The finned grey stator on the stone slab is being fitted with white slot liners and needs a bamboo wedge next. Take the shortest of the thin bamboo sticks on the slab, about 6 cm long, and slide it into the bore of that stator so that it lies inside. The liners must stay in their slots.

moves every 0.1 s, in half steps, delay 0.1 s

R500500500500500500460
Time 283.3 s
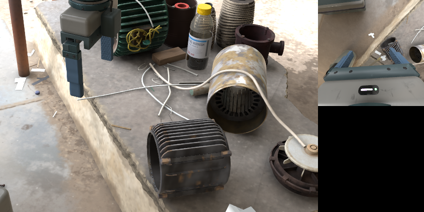C537 R478599399500600500530500595110e407493374

R500508508501508502460
R499520520502520507460
R499536537505536512480
R500548551509550515500
R499558562510558517500
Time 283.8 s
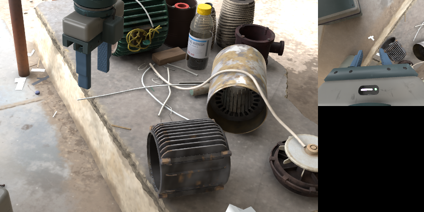C537 R477605406493600504552500586049e414496377

R500562566513560516500
R500562566515562514500
R500562566517562513500
R501560568520562511500
R501560568520562509500
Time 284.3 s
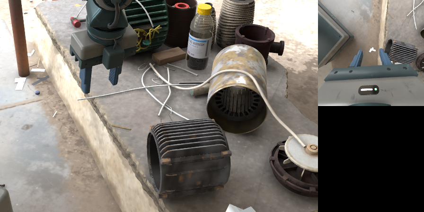C537 R478621423488597523589500546049e426505381

R499562570521562505500
R499562570522562503500
R499562572522562501500
R500562572523562500500
R499564572521562497500
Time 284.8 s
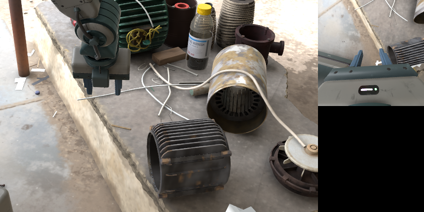C537 R477637441503590544600500493049e435513383

R499564570522562495500
R497564569521562491500e588610427
R500562566519562488500e593640433
R499558570520562486500e583656465
R500556568518562486500e566660508
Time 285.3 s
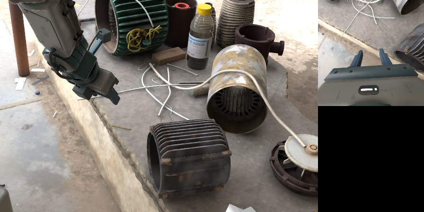C537 R477652457531582548584500446049e451533373

R500558568516562484500e545648552
R500558566515562481500
R501558562514562479500
R502556556512564478500
R504556549508564477500
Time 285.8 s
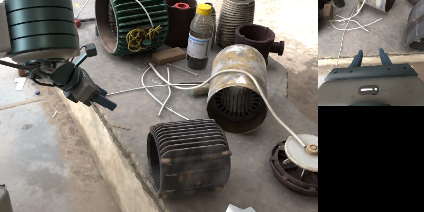C537 R477669475567568528538500408049e461575393

R504554542506562477500
R506552534504562476500
R508550527501560478500
R508542516499552481500
R508530508498540485500
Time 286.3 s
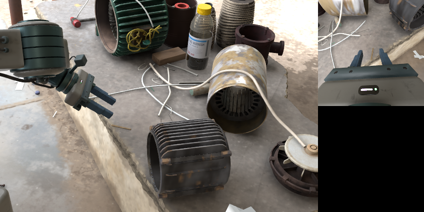C537 R479683482583554489487500401049e447600420

R508516502499524489500
R504506501499510496500
hold
R500498500500500500500
R500498500500500500470
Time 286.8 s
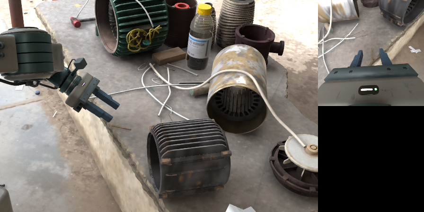C537 R480685482584550479476500403049e442604425

R500508498
R501526496
R503540497500502498500
R502542499
R500536498
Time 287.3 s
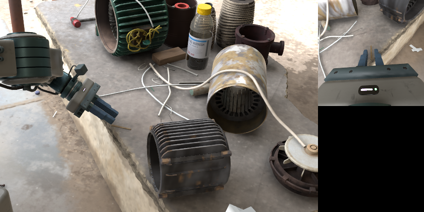C537 R480691482584550478474500403019e441607425

R500524498
R500514500
hold
hold
R500504500500498502486
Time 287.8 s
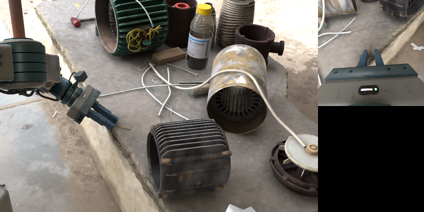C537 R480695482584549478474500403020e438611426

hold
hold
R501504502502500500500
hold
hold
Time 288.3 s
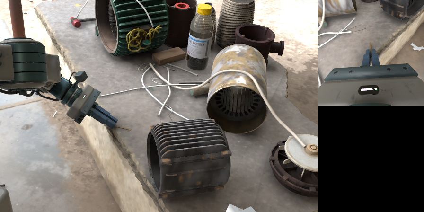C537 R480695482584549478474500403005e438611426

R500502498
R500484485500494500500
R500466469499488498500
R500452440499482496500
R499456415500478494500
R501462397500478494500
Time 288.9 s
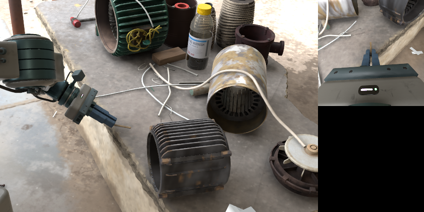C537 R480688473587548486484500401005e449602415

R502472391498480493500
R509478391498482493500
R513482392499482496500
R521486392499480496500
R525488393500478494500
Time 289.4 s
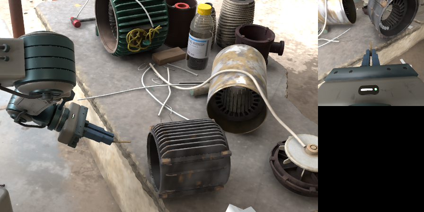C537 R481681446590543503503500400005e460590392

R530490396500478494500e518456420
R532490403501478494500e513456425
R530490421501482496500
R522492444501488496500e504482443
R511496472499494498500e503492464
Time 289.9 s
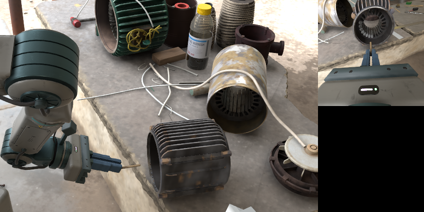C537 R488679423590539519521500402005e463580374

hold
hold
hold
R521498507
R540498512502500499500
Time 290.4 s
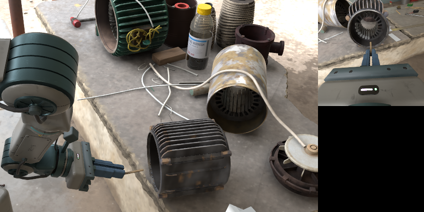C537 R490678421590538521522500403005e463580373

R558498516
R565500518
R571500520e500492510
R571500520
R569502519
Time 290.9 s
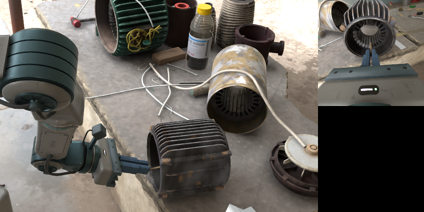C537 R505679425590537521522501403005e463579373

R568506517
R558508515
R545510509
R531510508
R519510505e499506512
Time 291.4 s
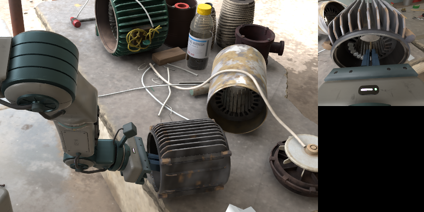C537 R521681429590538521522501403005e463581375

R510504502e500504510
hold
hold
R500498500500500498500
hold
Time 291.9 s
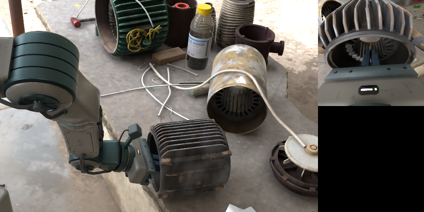C537 R522681429590537521522501403005e463582376

hold
R500496500500500500510
R500492500
R500492500
R496496499
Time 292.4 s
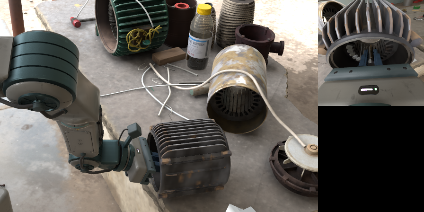C537 R522680429591537521522501403015e463581376

R483496496
R463492491498500501500
R440488485
R420488480
R410486480
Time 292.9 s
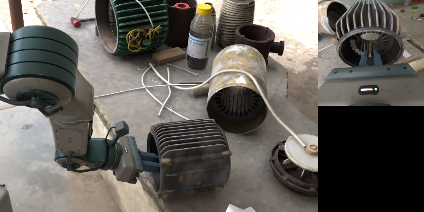C537 R511678427590538521522500403015e463578374

R406486479
R408486479
R415488479
R432492483e500502510
R453494488e503500513
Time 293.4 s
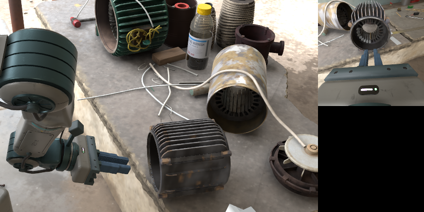C537 R489675421590538521522500403015e463578372

R476496496e500500508
Re500502498
hold
hold
hold
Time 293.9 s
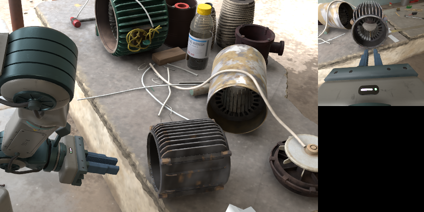C537 R486674421590538521522500403015e463578372

hold
hold
hold
hold
hold
